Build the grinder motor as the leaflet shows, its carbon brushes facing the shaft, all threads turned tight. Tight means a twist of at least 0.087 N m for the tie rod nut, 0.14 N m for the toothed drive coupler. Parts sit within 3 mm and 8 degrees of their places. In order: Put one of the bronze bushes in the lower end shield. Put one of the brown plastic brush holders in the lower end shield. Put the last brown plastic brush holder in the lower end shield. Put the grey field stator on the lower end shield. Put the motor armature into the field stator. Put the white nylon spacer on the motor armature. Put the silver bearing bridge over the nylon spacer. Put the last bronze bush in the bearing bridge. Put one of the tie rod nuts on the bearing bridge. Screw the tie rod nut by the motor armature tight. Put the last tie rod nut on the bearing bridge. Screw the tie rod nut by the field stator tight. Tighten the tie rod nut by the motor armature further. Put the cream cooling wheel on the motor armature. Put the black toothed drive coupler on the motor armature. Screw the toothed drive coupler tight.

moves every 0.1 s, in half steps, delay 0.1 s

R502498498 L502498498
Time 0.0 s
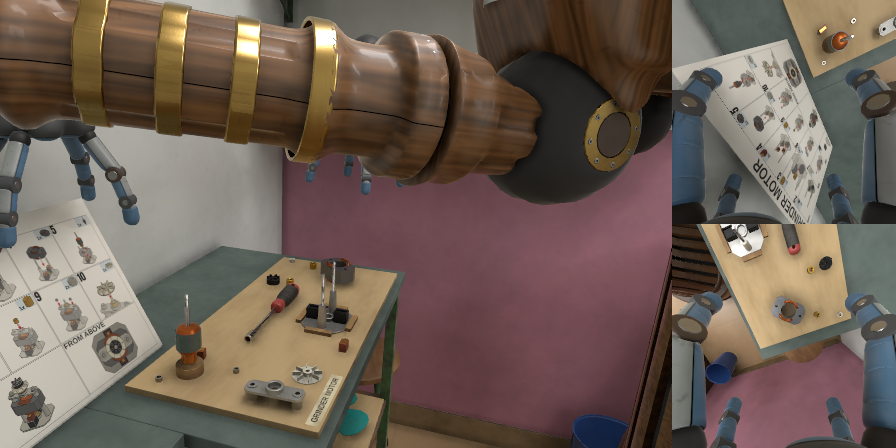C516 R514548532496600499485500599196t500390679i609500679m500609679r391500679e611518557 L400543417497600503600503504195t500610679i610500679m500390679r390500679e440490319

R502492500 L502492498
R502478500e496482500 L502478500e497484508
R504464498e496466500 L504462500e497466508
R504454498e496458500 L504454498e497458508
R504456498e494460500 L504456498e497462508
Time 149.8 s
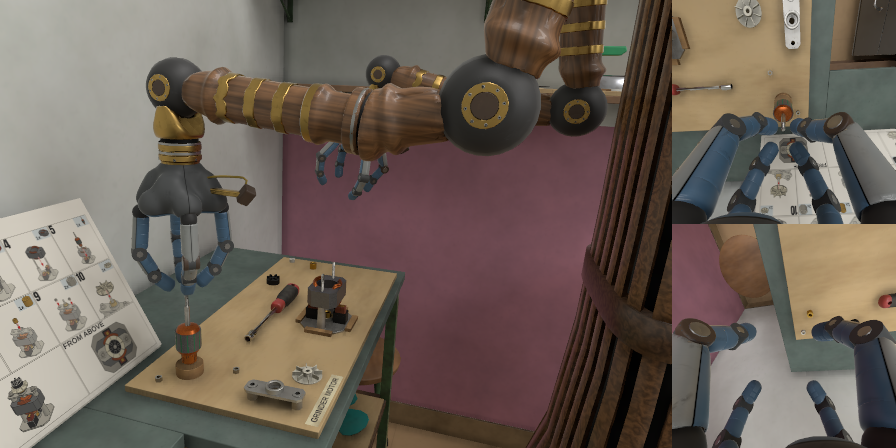C516 R510553558473594521406479472102t500439679i561500679m500561679r439500679e622502496 L445569422499600500543500410029t500525679i524500679m500476679r476500679e544500386

R511494573499530516500
R508498555499528516500
R506498528501518512500
R504498506
hold
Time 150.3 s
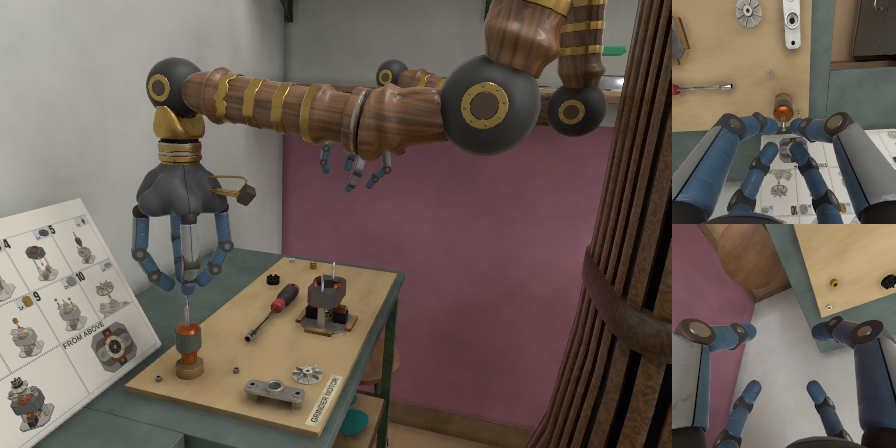C516 R512553570467591526406469490102t500439679i561500679m500561679r439500679e622502496 L445569422499600500543500410029t500525679i524500679m500476679r476500679e544500386

hold
R500498498500500500500
hold
L500500498
hold
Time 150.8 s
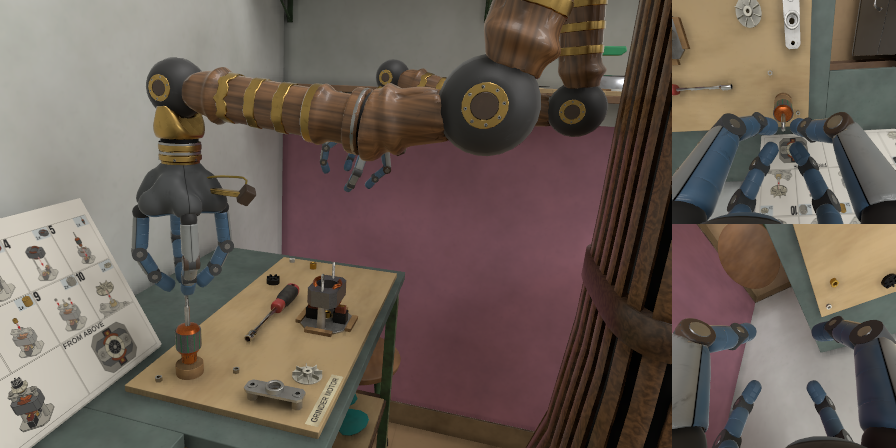C516 R511553570467591527406469490102t500439679i561500679m500561679r439500679e622502496 L445569422499600500543500410029t500525679i524500679m500476679r476500679e544500386

hold
hold
L502512498
L504524498
L504534498
L502540498
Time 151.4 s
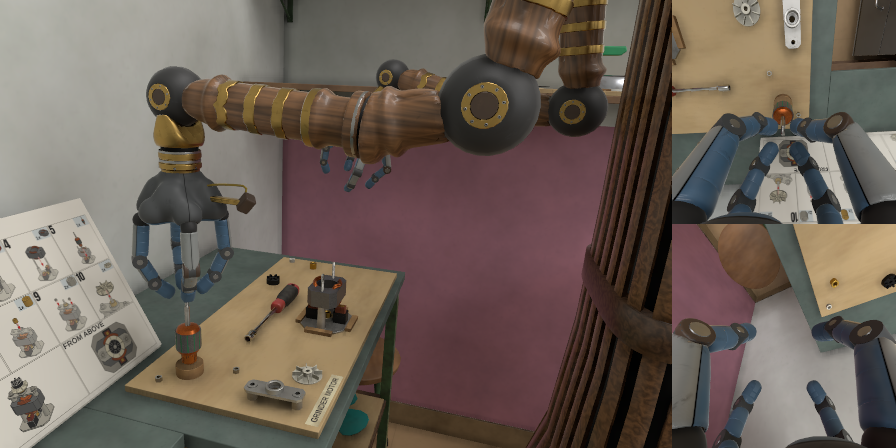C516 R511553570467591527406469490102t500439679i561500679m500561679r439500679e622502496 L445574422499600500543500410029t500525679i524500679m500476679r476500679e544500386

L500540500
L502532500
L504522498
L502514498
hold
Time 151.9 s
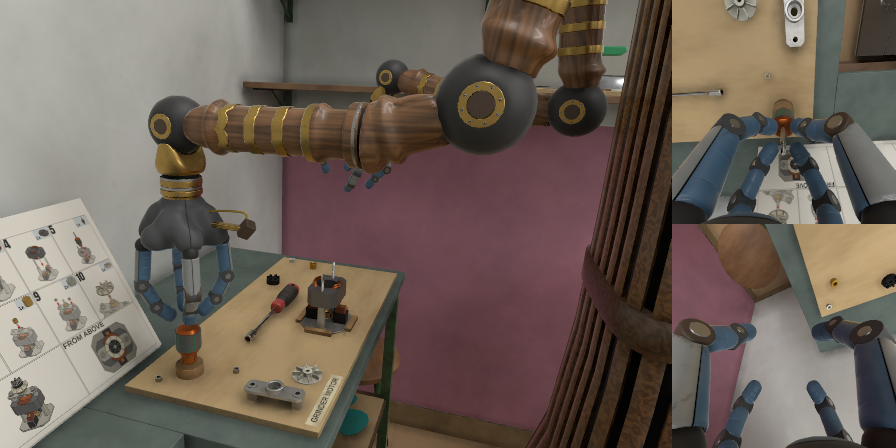C516 R511553570467591527406469490102t500439679i561500679m500561679r439500679e622502496 L445583422499600500543500410029t500525679i524500679m500476679r476500679e543500386

hold
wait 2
Lt500495500i496500500m500505500r505500500
hold
Lt500495500i495500500m500505500r506500500
Lt500495500i495500500m500505500r506500500
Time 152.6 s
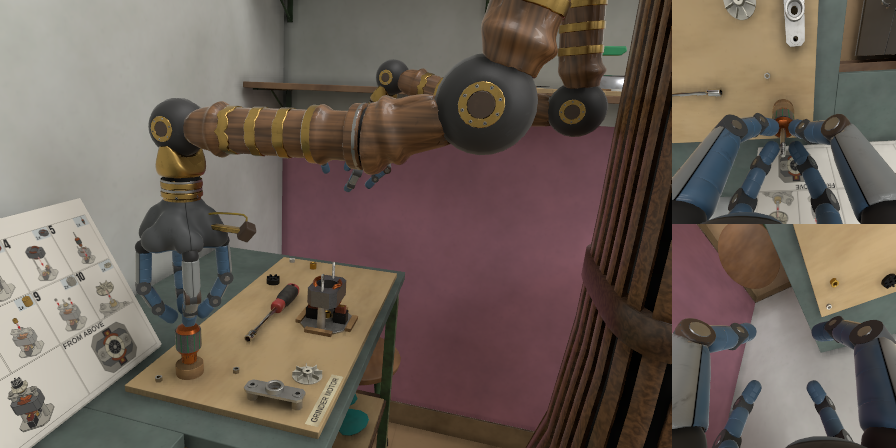C516 R511553570467591527406469490102t500439679i561500679m500561679r439500679e622502496 L445583422499600500543500410021t500520679i521500679m500480679r479500679e543500386

Lt500495500i495500500m500505500r506500500
Lt500495500i495500500m500506500r506500500
Lt500495500i495500500m500506500r506500500
Lt500495500i495500500m500506499r506500499
Lt500495500i494500500m500506499r507500499
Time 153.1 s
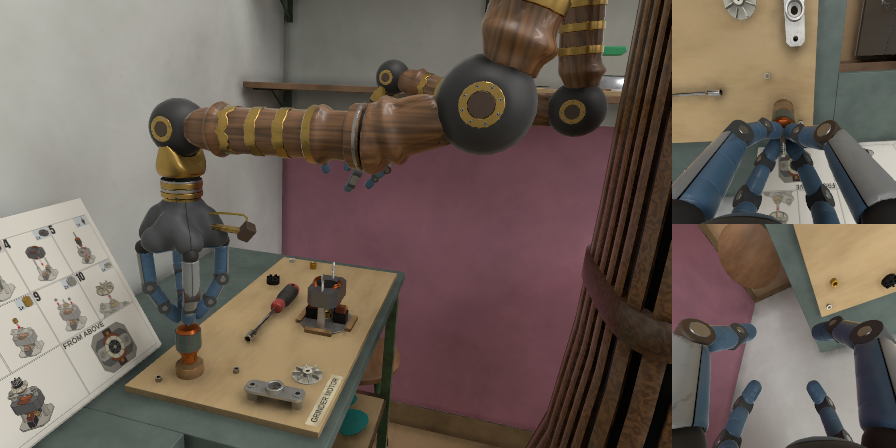C516 R511553570467591527406469490102t500439679i561500679m500561679r439500679e622502496 L445583422499600500543500410006t500513679i515500679m500487680r487500680e543500386

Lt500500499i494500499m500502499r504500499
Lt500493495i490500493m500511493r511500493
Lt500486491i481500486m500521486r521500486
Lt500481488i474500481m500527481r528500480
Lr526500482
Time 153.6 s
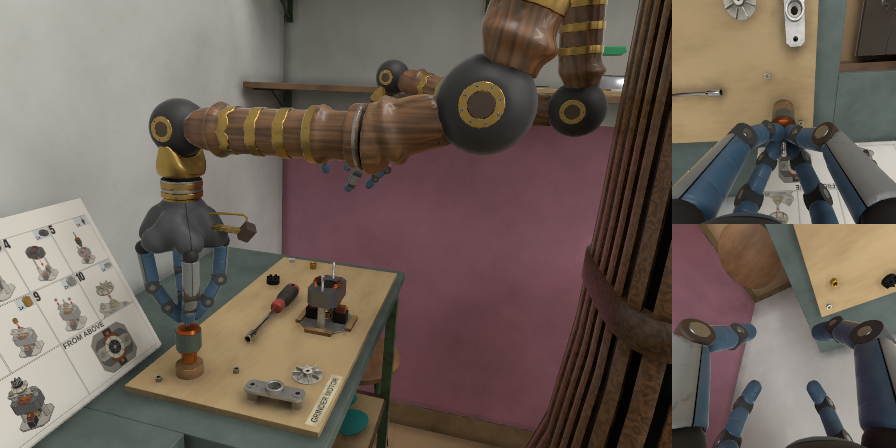C516 R511553570467591527406469490102t500439679i561500679m500561679r439500679e622502496 L445583422499600500543500410002t500511678i512500678m500489679r490500679e543500386

Lm500526483
Lt500483489
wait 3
L502496498
L502494498
hold
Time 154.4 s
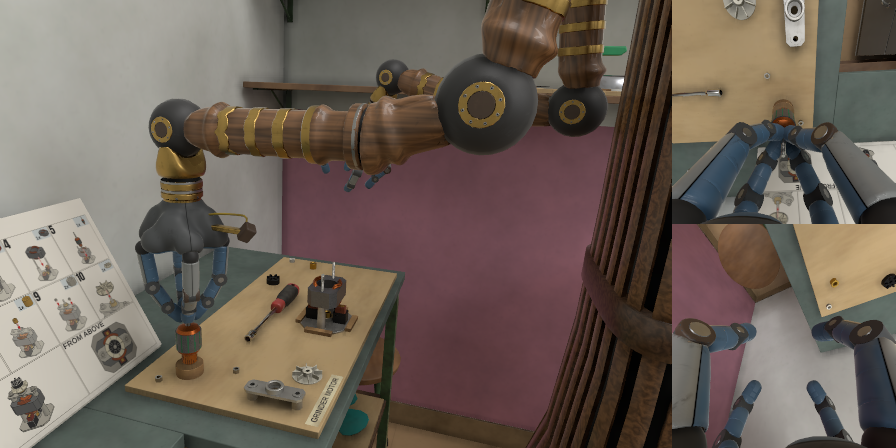C516 R511553570467591527406469490102t500439679i561500679m500561679r439500679e622502496 L445583422499600500543500410001t500511678i512501678m500489679r491500679e543500386

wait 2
Rt500497501i505500501m500502501r495500501
Rt500486503i520500502m500514503r478500503
Rt500471503i548500499m500531503r451500499
Rt500463500i566500487m500539500r436500487
Rt500468497i553500484m500531497r446500481
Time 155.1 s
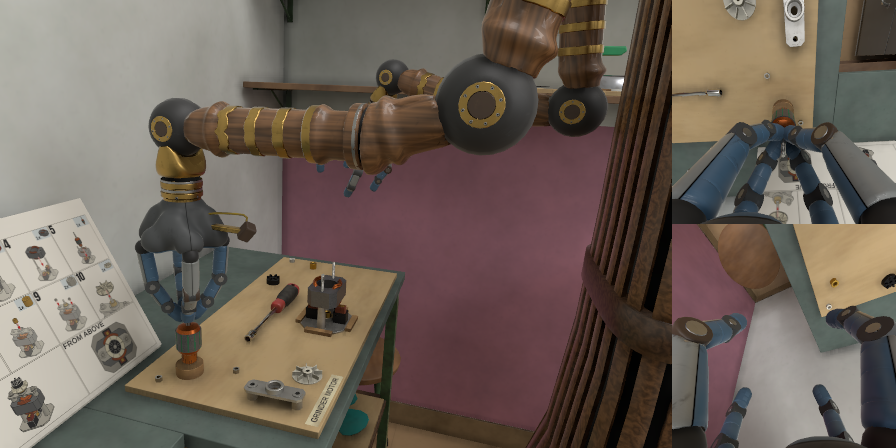C516 R511553570467591527406469490161t500410682i608500679m500590682r392500679e622502496 L445583422499600500543500410001t500511678i512501678m500489679r491500679e543500386

Ri532500484m500519497r468500484
Ri518500487m500509498r485500490
Rt500496499i511500491r490500492 Lt500484489r525499483
Rt500498499 Li475498482m501525482r525499482
Lt500485489m502524482r524498482
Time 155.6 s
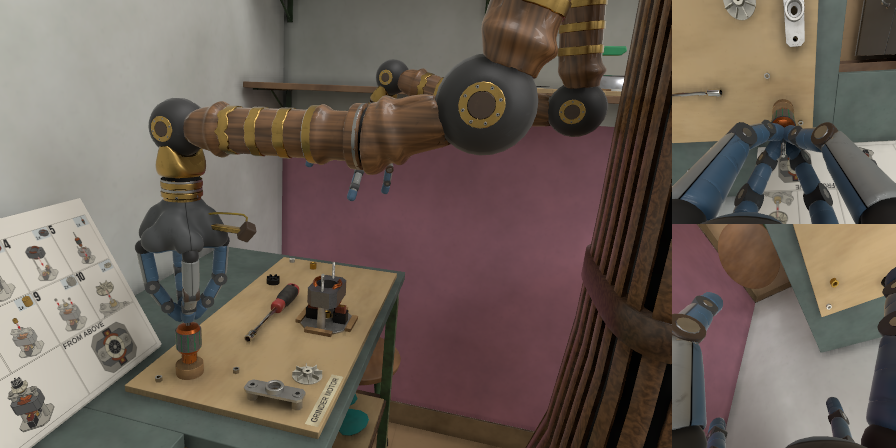C516 R511553570467591527406469490196t500390679i645500659m500609679r356500659e622502496 L445583422499600500543500410001t500511678i512500678m500489679r491500679e543500386

Rt500509500m500495500 L502486498t500484490i475499483m501525482r525499482
Rt500513500m500489499 L502468498
Rt500512500m500489499 L508452503t500483490m500526483r525500483
Rt500508500m500490500 L515438511
Rt500505500m500488500 L532434526
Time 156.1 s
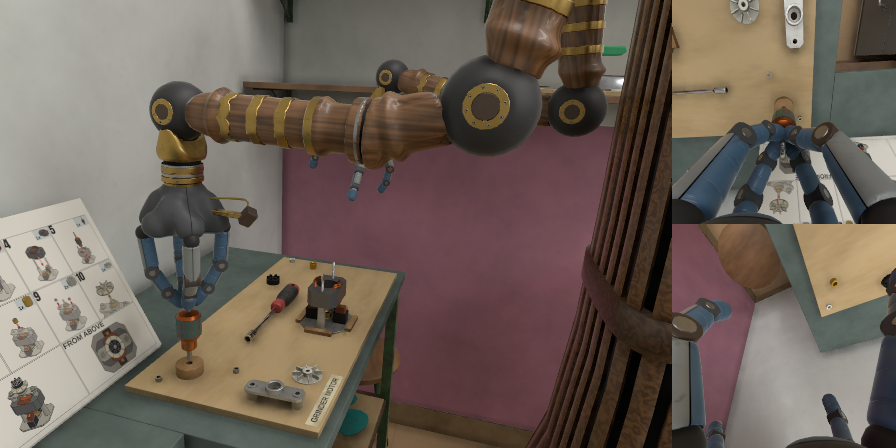C516 R511553570467591527406469490172t500405679i645500658m500596679r354500658e622502496 L446574423499600500543501410001t500510678i512500678m500489678r490500678e545500386

Rt500504500m500488500 L553440548500498498500
Rt500505500m500488500 L570454563
Rt500507500m500488500 L576464569
Rt500508500m500488500 L580470571500498500500
Rt500508500m500488500 L579476573
